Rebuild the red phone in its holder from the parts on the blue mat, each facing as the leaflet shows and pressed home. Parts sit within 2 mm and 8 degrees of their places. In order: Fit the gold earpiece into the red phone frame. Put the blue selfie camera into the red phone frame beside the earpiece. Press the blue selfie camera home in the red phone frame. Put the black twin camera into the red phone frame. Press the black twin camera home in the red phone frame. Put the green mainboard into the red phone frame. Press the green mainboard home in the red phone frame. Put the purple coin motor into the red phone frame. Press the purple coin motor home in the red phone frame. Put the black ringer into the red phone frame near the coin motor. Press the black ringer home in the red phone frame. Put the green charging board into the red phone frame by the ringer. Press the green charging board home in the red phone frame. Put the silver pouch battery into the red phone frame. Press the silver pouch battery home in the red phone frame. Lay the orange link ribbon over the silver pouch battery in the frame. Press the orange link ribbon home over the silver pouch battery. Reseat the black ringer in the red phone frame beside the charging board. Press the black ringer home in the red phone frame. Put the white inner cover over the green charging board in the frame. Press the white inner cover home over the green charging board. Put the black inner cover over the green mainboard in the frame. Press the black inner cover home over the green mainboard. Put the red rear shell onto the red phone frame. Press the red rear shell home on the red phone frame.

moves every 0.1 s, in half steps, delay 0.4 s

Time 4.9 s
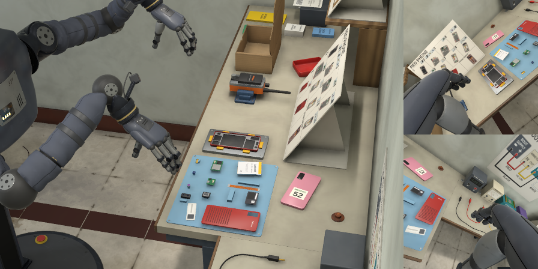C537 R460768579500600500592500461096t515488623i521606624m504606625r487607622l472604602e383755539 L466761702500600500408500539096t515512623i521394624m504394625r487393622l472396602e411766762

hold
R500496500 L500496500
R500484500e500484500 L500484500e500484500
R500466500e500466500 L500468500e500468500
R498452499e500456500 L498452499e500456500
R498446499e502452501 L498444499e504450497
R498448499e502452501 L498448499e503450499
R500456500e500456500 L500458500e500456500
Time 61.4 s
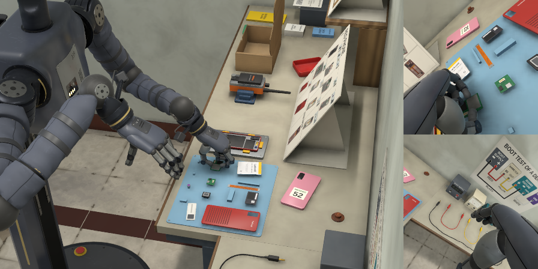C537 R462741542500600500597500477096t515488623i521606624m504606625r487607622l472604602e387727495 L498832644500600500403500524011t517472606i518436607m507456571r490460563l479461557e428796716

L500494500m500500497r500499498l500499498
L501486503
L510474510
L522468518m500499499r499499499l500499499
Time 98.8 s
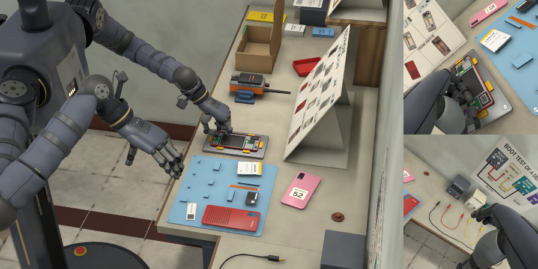C537 R462741542500600500597500477096t515488623i521606624m504606625r487607622l472604602e387727495 L499828677500600499403500526001t518467607i519445609m506456574r490460566l479461559e421778745

L500508500t500497500
L498508499t500496500
L500512500t500500499
L500522500t500498498i500503498m500500499r500499499l500500499
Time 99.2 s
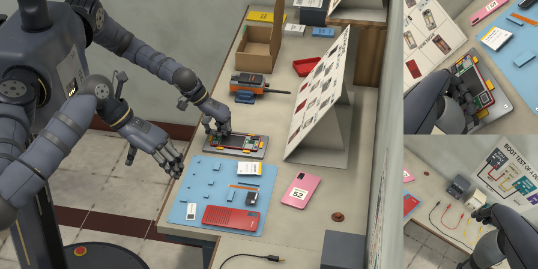C537 R462741542500600500597500477096t515488623i521606624m504606625r487607622l472604602e387727495 L499830678500600500403500525000t518462607i520448608m506456574r490460566l479461559e421779744

L499532502t500496498i500504498m500500497r500500497l501500497
L496542503t501496499
L496544503m500500497r500500497l501500497
L496544503503500504500m500500497r500500497
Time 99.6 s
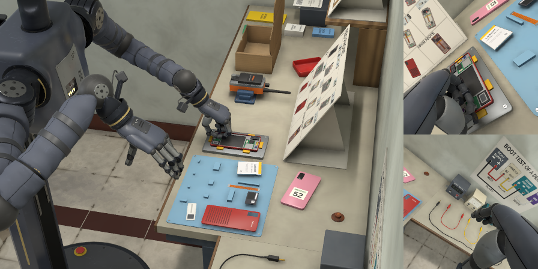C537 R462741542500600500597500477096t515488623i521606624m504606625r487607622l472604602e387727495 L499831677501600499403501525000t517461604i520449606m506456573r490460565l479461559e421780743

Lm500500497r500500497l500500498
Lm500500497r500500497l500499498
Lm500500497
L494534503t500499503i499500503m500500499
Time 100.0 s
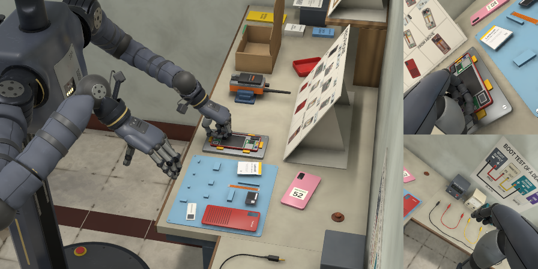C537 R461741542500600500597500477096t515488623i521606624m504606625r487607622l472604602e387727495 L500831677502600499403502525000t517461603i520450605m506456570r490460562l479461556e421780743

L495518502t499507506i498487507m500500502r500500502l500500502
L496500503t497522510i496473509m500502504r500500504
L496478503t497526510i495469509m500502505r500501504l500501505
L499468497502508501500t496526507i496472505m500500505r500500502
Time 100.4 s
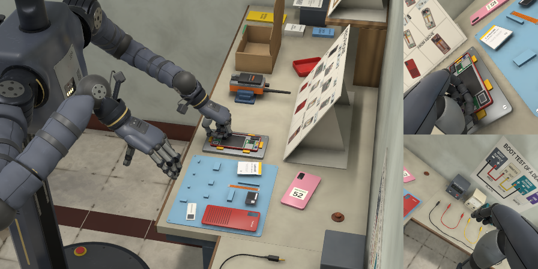C537 R461741542500600500597500477096t515488623i521606624m504606625r487607622l472604602e387727495 L499831677501600500403502525000t517461603i520450605m507456566r491460559l479460554e421780743

L510468485500522500500t497522502i499490501r500500502
L526472468498538499500t500507500i500498500l500500501
L540480451500550500500t502499500r499500502l500500501
L550486440500560500500t502496500i500501500r499499501
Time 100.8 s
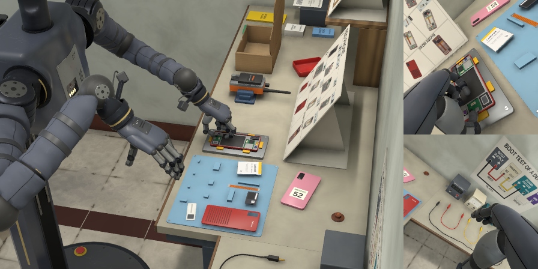C537 R463742542500600500597500477096t515488623i521606624m504606625r487607622l472604602e388727495 L499827677500600500404500527031t514484614i515418615m507458572r491461563l479461558e422778744

L553492435500566500500r500499501
L553496435500568500500
L553498435498568499500
L554500433498570499500
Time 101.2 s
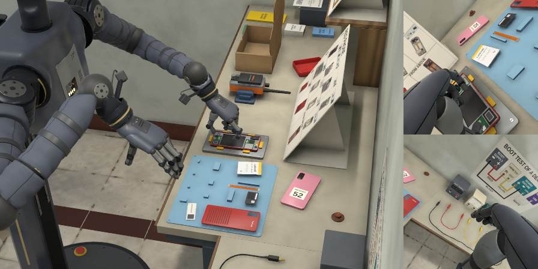C537 R463741542500600500597500477096t515488623i521606624m504606625r487607622l472604602e388727495 L508822666500600501423499563038t515490614i515416615m507457574r490460565l478461560e435775742

L554504433500570500500
L549506438500566500500
L542510447498558499500
L530512461498546499500
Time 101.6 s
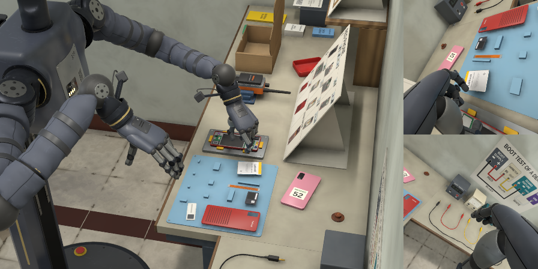C537 R462741542500600500597500477096t515488623i521606624m504606625r487607622l472604602e388727495 L518822653500600501458499591038t515489614i515417615m507457574r490460566l479461560e453773730

L518514475498534499500
L511510488501520498500
L505506496501508498500
hold
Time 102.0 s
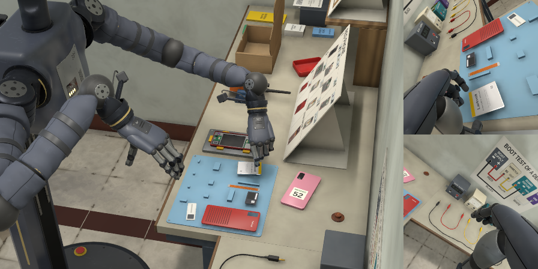C537 R463741542500600500597500477096t515488623i521606624m504606625r487607622l472604602e388727495 L528824641500600500502500600038t515489614i515417615m507457574r490460566l479461560e466772711

hold
L499500502500500500500
hold
hold
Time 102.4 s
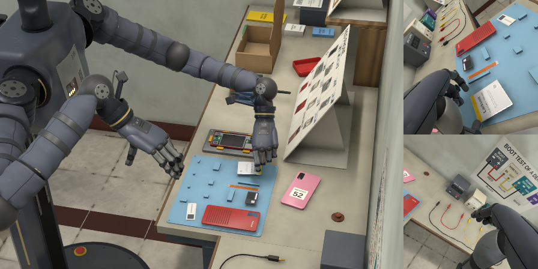C537 R463741542500600500597500477096t515488623i521606624m504606625r487607622l472604602e387727495 L529825640500600500509500600038t515489614i515417615m507457574r490460566l479461560e469771706

L478506502
L460514503
L461520504
L476520503
L488520501
L498518499
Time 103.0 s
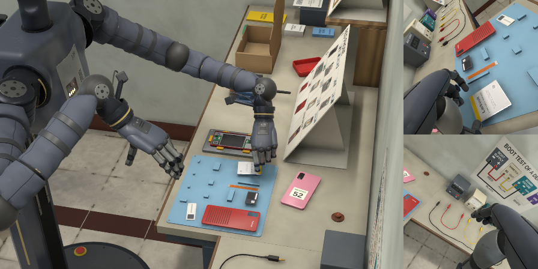C537 R463742542500600500597500477096t515488623i521606624m504606625r487607622l472604602e387727495 L526826640500600500509500600038t515489614i515417615m507457574r490460566l479461560e466773709

hold
hold
hold
Lt501495493i501505493
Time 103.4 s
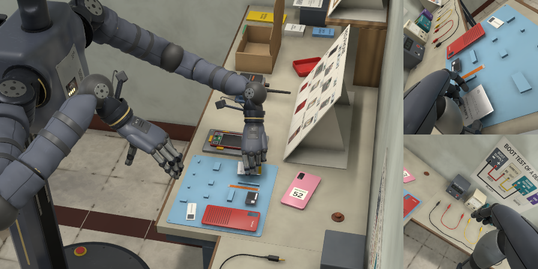C537 R462741542500600500597500477096t515488623i521606624m504606625r487607622l472604602e387727495 L521831641500600500509500600038t515489614i515417615m507457574r490460566l479461560e464775711

L500500500
Lt500497497i500501500
Lt500500504i500501504l500500499
Lt499499504i500504503m500500497r500500497l501500498
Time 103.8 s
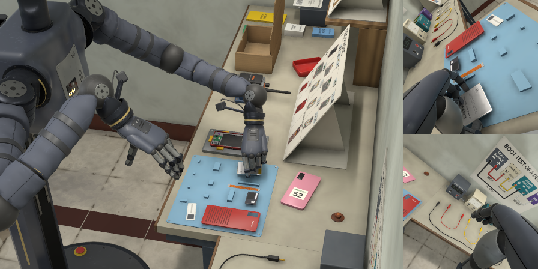C537 R462741542500600500597500477096t515488623i521606624m504606625r487607622l472604602e387727495 L521831641500600500509500600037t515489613i515417614m507457574r490460566l479461560e464775711

Lt500498502l501500497
Lt500496499i500504498m500500497r500500497
Lm500500497r500500497l500500498
Lm500500497l500499498
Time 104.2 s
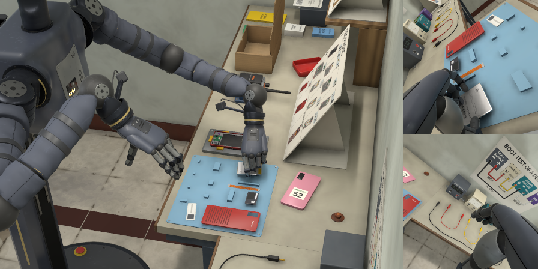C537 R462741542500600500597500477096t515488623i521606624m504606625r487607622l472604602e387727495 L521831640500600500509500600032t515486611i515420612m507457574r490460566l478461559e464775711

Lt500498500m500500497r499499498
Lm500499498l500499498
L499500502
L499492502
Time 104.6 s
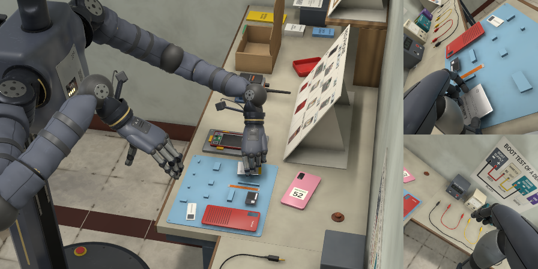C537 R462741542500600500597500477096t515488623i521606624m504606625r487607622l472604602e387727495 L521831641500600500509500600031t515485611i515421611m507457569r491460562l479461556e464775711

L499482506t500497499r500499499
L496472512500504500500t500496499i500504499m500500499r500499498l500499499
L489470528500506500500t501495499i501505499m500500498r500499498
L484472548500508500500t500495499m500500497r500499498l500499498
